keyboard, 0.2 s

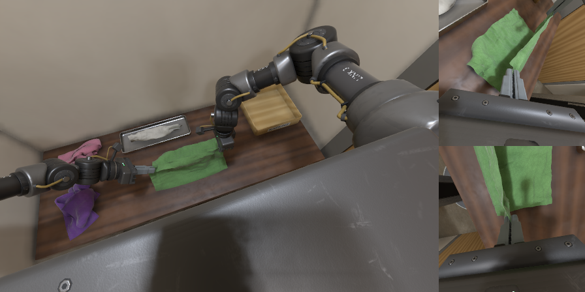R 6 708 356, -7 100 -7, -33 4 94, 2. L -268 712 264, 72 65 26, 61 -39 -69, 2. Base. Camera 819, 0 89 46, 100 0 0

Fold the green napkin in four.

R> a4 f8 w10 l1 L> a3 f8 w10 k5 q5
